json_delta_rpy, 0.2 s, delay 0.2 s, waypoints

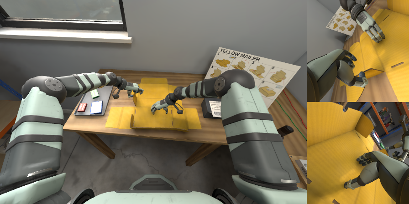R 522 -41 14, 3 1 -100, 0 100 1, 70, tips 11 -4 104, 17 79 105, 3 78 105, -10 80 102. L 611 109 74, 6 -11 -99, -29 95 -13, 25, tips 13 -15 89, 13 -68 91, 5 -37 63, -9 -34 56. Base. Head 0 52. Camera 125 1 623, 62 0 -78, 0 -100 0

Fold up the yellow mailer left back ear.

{"right": {"position": {"x": -2.9, "y": -3.6, "z": -14.6}, "rotation": {"roll": -0.6, "pitch": 1.2, "yaw": -0.4}, "grip": 0.83, "thumb": {"thumb_x": 2.2, "thumb_y": 3.0, "thumb_z": 0.7}, "index": {"index_x": 0.7, "index_y": 0.0, "index_z": 0.7}, "middle": {"middle_x": 0.2, "middle_y": 0.8, "middle_z": 0.9}, "ring": {"ring_x": 0.0, "ring_y": -0.2, "ring_z": 0.0}}, "left": {"position": {"x": 0.7, "y": -9.2, "z": -4.5}, "rotation": {"roll": -0.3, "pitch": 0.3, "yaw": 0.1}, "grip": 0.38, "thumb": {"thumb_x": 1.3, "thumb_y": 6.0, "thumb_z": 1.3}, "index": {"index_x": 0.3, "index_y": -0.8, "index_z": 0.5}, "middle": {"middle_x": 0.8, "middle_y": 0.0, "middle_z": -0.4}, "ring": {"ring_x": 0.0, "ring_y": 0.0, "ring_z": 0.1}}, "base": {"forward": 0.0, "left": -0.1, "turn_left": 0.0}, "head": {"pan": 0.3, "tilt": 0.0}}
